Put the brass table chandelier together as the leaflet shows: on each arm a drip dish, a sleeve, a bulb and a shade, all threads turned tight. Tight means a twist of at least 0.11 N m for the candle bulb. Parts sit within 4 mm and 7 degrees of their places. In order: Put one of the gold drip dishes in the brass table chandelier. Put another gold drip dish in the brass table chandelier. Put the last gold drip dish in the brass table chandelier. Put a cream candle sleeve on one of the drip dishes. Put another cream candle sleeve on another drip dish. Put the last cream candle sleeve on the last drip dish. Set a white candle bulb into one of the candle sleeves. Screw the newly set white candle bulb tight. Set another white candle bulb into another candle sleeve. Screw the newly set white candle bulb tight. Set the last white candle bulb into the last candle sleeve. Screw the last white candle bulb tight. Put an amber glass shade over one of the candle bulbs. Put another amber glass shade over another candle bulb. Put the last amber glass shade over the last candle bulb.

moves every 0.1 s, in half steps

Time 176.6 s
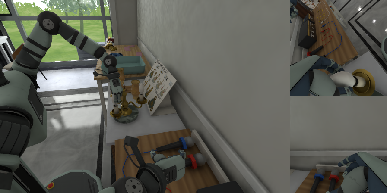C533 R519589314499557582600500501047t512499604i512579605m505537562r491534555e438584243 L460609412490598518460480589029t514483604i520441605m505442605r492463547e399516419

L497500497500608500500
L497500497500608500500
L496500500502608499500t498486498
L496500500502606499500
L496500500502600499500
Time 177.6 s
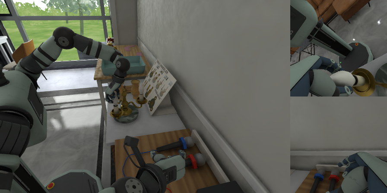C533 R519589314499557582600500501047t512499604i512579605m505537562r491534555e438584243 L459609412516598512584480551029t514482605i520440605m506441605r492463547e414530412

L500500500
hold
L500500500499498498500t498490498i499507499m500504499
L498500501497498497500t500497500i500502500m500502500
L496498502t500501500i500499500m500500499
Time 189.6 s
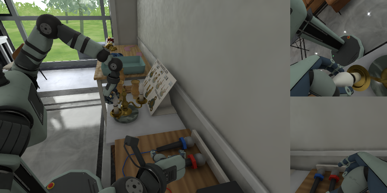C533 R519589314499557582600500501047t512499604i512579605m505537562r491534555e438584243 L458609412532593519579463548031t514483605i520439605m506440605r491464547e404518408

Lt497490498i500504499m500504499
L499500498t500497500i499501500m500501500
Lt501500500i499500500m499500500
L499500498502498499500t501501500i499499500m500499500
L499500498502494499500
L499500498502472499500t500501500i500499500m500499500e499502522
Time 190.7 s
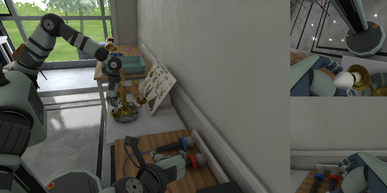C533 R519589314499557582600500501047t512499604i512579605m505537562r491534555e438584243 L459610412513592536530462587045t514490605i520432606m506433605r491466550e401518420

L504500500499380498500t499499500r500500504
L503498503499380498500
L504498505499380498500
L504498505499380498500
L503498505499380498500e491498513
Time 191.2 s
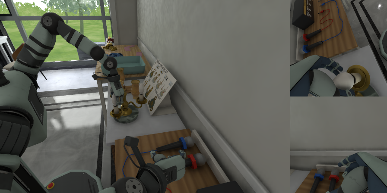C533 R519589314499557582600500501047t512499604i512579605m505537562r491534555e438584243 L460610412472592526430462560045t513489605i520432606m505432605r492466555e397518426

L501498506499380498500
L499498507499380498500
L497498508499382498500
L495498509499380498500
L494500507499380498500
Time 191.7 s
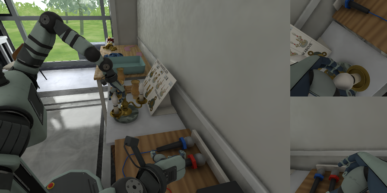C533 R519589314499557582600500501047t512499604i512579605m505537562r491534555e438584243 L460609412465593488414463466045t513489605i520432606m505432605r492466555e397517425

L492500506499380498500
L492500506499380498500
L491500504499380498500
L490500502499382498500t500499500i500502500m500502500
L490498502499400498500t500495500i500505500m500506500
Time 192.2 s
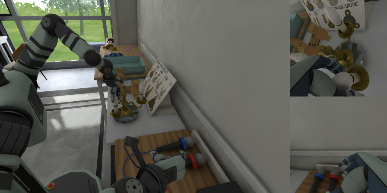C533 R519589314499557582600500501047t512499604i512579605m505537562r491534555e438584243 L459610413491593465479464409045t513489605i520432606m505432605r492466555e402519421

L492498502499424498500t500492500i500508500m500509500
L496500500499458498500t499489500i500510500m500511500
L497500499500484500500t499488500i500511500m500506500
Lt500497499i500501499m500502499
L497500499500506500500t501492498i499502499m499504498r500500499
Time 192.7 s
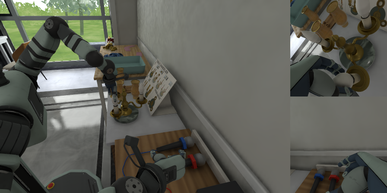C533 R519589314499557582600500501047t512499604i512579605m505536562r491534555e438584243 L459609413509593465522464410032t512484606i521440606m506439606r492466555e404521420

L499500498500530500500t502487496i499504498m499507497r500500497
L502500499500556500500t502491498i499504499m500506498
L503500501500586500500t500492498
L504498498500608500500r500500498e480490518
L505500497500618500500r500500498
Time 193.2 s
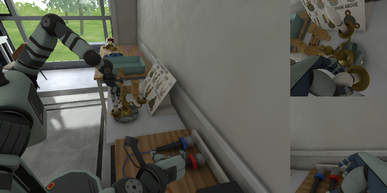C533 R519589314499557582600500501047t512499604i512579605m505537562r491534555e438584243 L459610413488593466469464412031t514483604i520439605m505439605r492466552e401518421

L505500496501622502500
L504498494501620502500r500500498
L501498493501620502500
L501498493500620500500
L499498494500620500500r500499498
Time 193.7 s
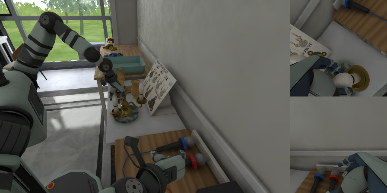C533 R519589314499557582600500501047t512499604i512579605m505537562r491534555e438584243 L460610412464593492410463476032t513483604i520440605m505439605r492466550e396517426

L497498493501620502500
L497498493501620502500t500489498
L495498494501622502500t500487498i500504500r500499499
L493498494501622502500t500486497i499505499m500505498
L494500496501620502500r500499499
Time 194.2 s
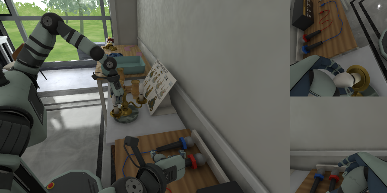C533 R519589314499557582600500501047t512499604i512579605m505537562r491534555e438584243 L459610412475592529437462568032t514484605i520440605m505440605r492465548e397518426

L492500497501620502500i499505499
L490500498501620502500t498487497m500505499
L491500500503620501500
L492500502503622501500
L493500503503618501500e518502448
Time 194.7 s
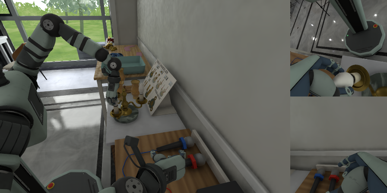C533 R519589314499557582600500501047t512499604i512579605m505537562r491534555e438584243 L459610412517592534540462583031t515484604i520440605m505440605r492464547e402518416

L495498503503600501500
L496500502503578501500
L498500501502544499500
hold
Lt496487498
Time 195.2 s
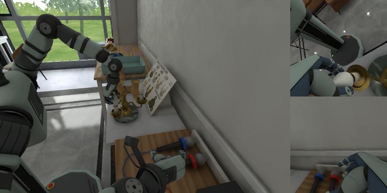C533 R519589314499557582600500501047t512499604i512579605m505537562r491534555e438584243 L458610412532593520579462548031t515483604i520439605m506440605r492464547e404518408

hold
L498500501500500500500
hold
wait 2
L499500498t498489498i500505499m500505499
L498500496502498499500t499495499i500502499m500502499
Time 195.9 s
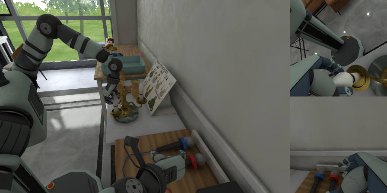C533 R519589314499557582600500501047t512499604i512579605m505537562r491534555e438584243 L458610412532593519579463548031t513483605i520439605m506439605r492464547e404518408

Lt500501500i500499500m500499500
L499500498502494499500
L501500497502472499500i499499500m500499500
L501500497502446499500t499500500i500499500m500499500
L501498497500418500500t499502500i500498500m500497500
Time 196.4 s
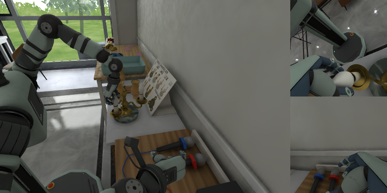C533 R519589314499557582600500501047t512499604i512579605m505537562r491534555e438584243 L459610411528592526569462562035t513485605i520437605m506438605r492464547e404518411

L502498499499396498500t500506500i500494500m500495500r500501502
L502500499499388498500t500506499m500495500r500501504
L502498499499386498500t500503499i500497500r500501504
L504498500497386499500r500501505
L505498502497386499500t500499500r500501504e485504540
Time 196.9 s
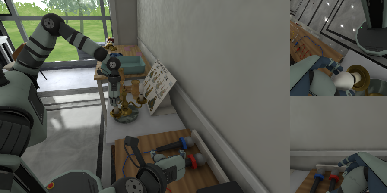C533 R519589314499557582600500501047t512499604i512579605m505536562r491534555e438584243 L459610411499592538496462592046t513490604i520432605m506433605r492465551e400518423

L503500503498388501500r500501504
L503498505500386500500
L501498506499386498500
L501498506499386498500
L499498507499388498500
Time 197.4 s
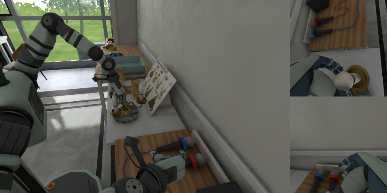C533 R519589314499557582600500501047t512499604i512579605m505537562r491534555e438585243 L460610412465593515414462535045t513489604i520432605m506432605r492466555e396518428

L499498507500388500500
L499498507499386498500
L496500506499384498500e512504488
L494500505499386498500
L492500506500386500500
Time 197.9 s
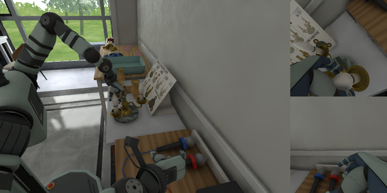C533 R519589314499557582600500501047t512499604i512579605m505537562r491534555e438585243 L460610413470593479425463445045t513489604i520432605m506432605r492466555e398518425

L491498504500386500500
L491500504499386498500
L490500502499388498500
L489500501499386498500
L491498500499386498500
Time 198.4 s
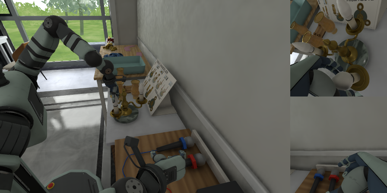C533 R519589314499557582600500501047t512499604i512579605m505537562r491534555e438585243 L459610413503593463508463407045t513489604i520432605m506432605r492466555e403521421

L490498498500386500500
L492500497498386501500
L493500494499390498500t499498500i500502500m500502500e522524501
L494500496499406498500t499495500i500505500m500505500e514516502
L495500498500428500500t500491500i500509500m500508500e508508498
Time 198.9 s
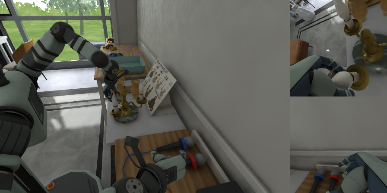C533 R519589314499557582600500501047t512499604i512579605m505537562r491534555e438584243 L459610412532593480577463449043t513489604i520433605m506433605r492466555e408526421

L496500500500460500500t500489500i500511500m500510500
L496498500500486500500t500489500m500511500
Lt500499499i499501499m499501499
L498500501500504500500t501493498i499502499m499502498r500500499
L500500500500526500500t502487497i498504498m499504497r500500497
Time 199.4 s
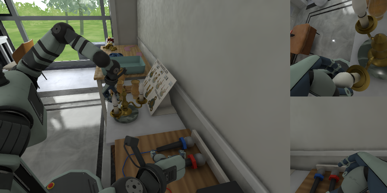C533 R519589314499557582600500501047t512499604i512579605m505537562r491534555e438584243 L458610412535593488588463469033t512484604i520439605m505438605r492466555e409527421

L499498503500552500500i499506499
L500498504499578498500t501488498i499508499m500507499
L501498506500596500500t499489498r500500498
L503498505500604500500r500500498
L503500503500606500500m500506498r500500498
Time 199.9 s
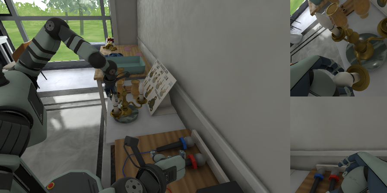C533 R519589314499557582600500501047t512499604i512579605m505537562r491534555e438584243 L459610413518593468547463420031t513483604i520439606m505439605r492466551e405521417

L505500502500608500500
L504498500500608500500r500500498
L504498500499608498500
L504498498499608498500
L503498497500606500500r500499498
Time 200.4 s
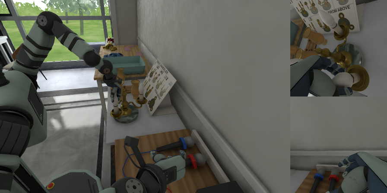C533 R519589314499557582600500501047t512499604i512579605m505537562r491534555e438584243 L459610413484593467460463416031t512483604i520439606m505439605r492466549e399516418

L503498497501606502500
L502498495500608500500
L502498495500606500500
L500498496500590500500t501488497r500499500
L500498496500568500500
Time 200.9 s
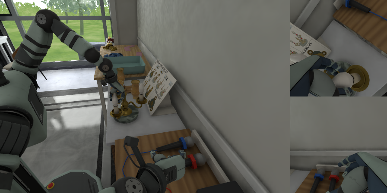C533 R519589314499557582600500501047t512499604i512579605m505537562r491534555e438584243 L460610412464593491411463474031t512483604i520440606m505439605r492465547e396515421

L499498498500538500500
hold
hold
hold
L497498499498516501500t501480496i499509498m500508498
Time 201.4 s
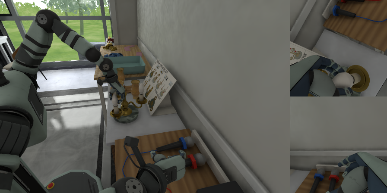C533 R519589314499557582600500501047t512499604i512579605m505537562r491534555e438584243 L460611412463593499407463496031t512483604i520440606m505440605r492464547e396515422

L499498498498532501500t501477494i499511497m500509497
L499498498500538500500t502476494i499512497m500511497
L499498498500538500500t502476493
L497498497501538502500m500510497
L497498497501538502500t501476493
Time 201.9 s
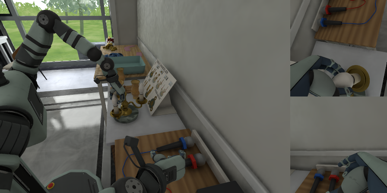C533 R519589314499557582600500501047t512499604i512579605m505537562r491534555e438584243 L460611412465593510411463525030t513483604i520441605m505441605r492464547e396515423

L497498497500540500500
L497498497500540500500
L497498497500538500500
L497498497501538502500
L497498497501530502500t497477493
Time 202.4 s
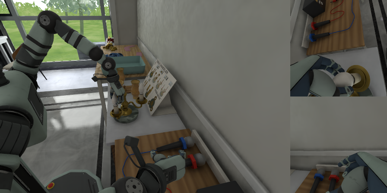C533 R519589314499557582600500501047t512499604i512579605m505537562r491534555e438584243 L460611412470593522424463554030t515483605i520440605m504441605r492464547e397516423

L497498499500520500500
L497498499498514501500
L497498499498514501500
L497498499501514502500
L497498499501514502500t495477493m501509497
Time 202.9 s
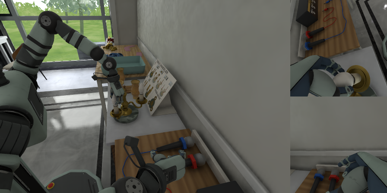C533 R519589314499557582600500501047t512499604i512579605m505537562r491534555e438584243 L460611412474593526433464564030t516483604i520440605m504441605r492464547e397516423

L497498499501514502500
L497498499500514500500t494477493
L498498501500496500500
hold
Lt493477493
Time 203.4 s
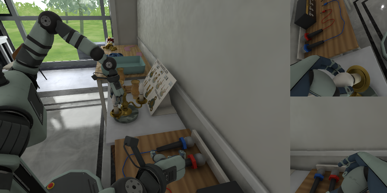C533 R519589314499557582600500501047t512499604i512579605m505537562r491534555e438584243 L459610412475593526434464566030t515483604i520441605m505440605r492464547e397516423

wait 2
Lt495486497i499506499m500506499
Lt499498500i500501500m500501500
Lt500501500i500499500m500499500
L498496501
L496478502t499500500i500499500m500499500
L496458502t499500500i500499500m500499500
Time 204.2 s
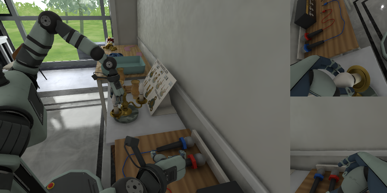C533 R519589314499557582600500501047t512499604i512579605m505537562r491534555e438584243 L460609412475593526435463566034t515485605i521439605m505439605r492464547e397516423

L496444502t499503500i500496500m500496500
L498444505498498501500t499501500i500498500m500498500r500501502
L509444524493488503500t499503500i500495500m500495500r500501504
L520448548489478505500t499505500i500493500m500493500r500501504
L531454578482466508500t499509500i499490500m500490500r500501505
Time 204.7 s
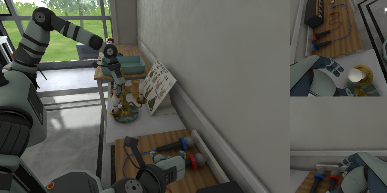C533 R519589314499557582600500501047t512499604i512579605m505537562r491534555e438584243 L462595416471594520430465562042t514488605i521434605m505434605r492465550e392514425

L535460600476456511500t499511500i499489500m500489500r500501504
L525468621471446509500t499512500i500489500m500488500r500501504
L510476632468440506500t499511500i500489500m500489500r500500502
L490486637463434501500
L479492635462432498500
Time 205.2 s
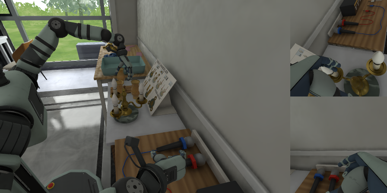C533 R519589314499557582600500501047t512499604i512579605m505537562r491534555e438584243 L467587446465591478409472531075t512504605i520417606m505417605r492466555e391525445

L471500628464434493500
L465508620465436490500
L459524607467438486500
L454538601470440483500
L448556592473440479500
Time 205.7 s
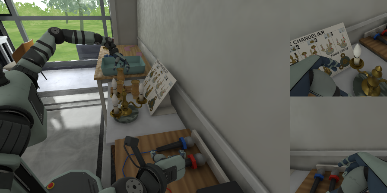C533 R519589314499557582600500501047t512499604i512579605m505537562r491534555e438585243 L459592474499579439403484481076t512505605i520416606m505416605r492466555e371538465

L441570587474438477500
L437584578477438473500
L434592568480440472500e390598529
L439592554486448475500
L448584544491458480500
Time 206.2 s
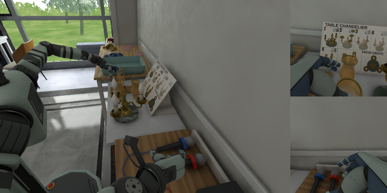C533 R519589314499557582600500501047t512499604i512579605m505537562r491534555e438584243 L446611492545563436421495439076t512505605i520416606m505416605r492466555e343560474

L461566529495472485500
L471548518497482488500
L484522509499490494500
L495506503499496498500
L499498498
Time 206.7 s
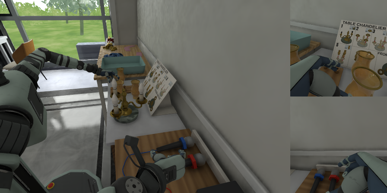C533 R519589315499557582600500501047t512499604i512579605m505537562r491534555e438584243 L439623499563555445434500425076t512505605i520416606m505416605r492466555e337567473

hold
hold
hold
L506508489
L516516477
L524522471
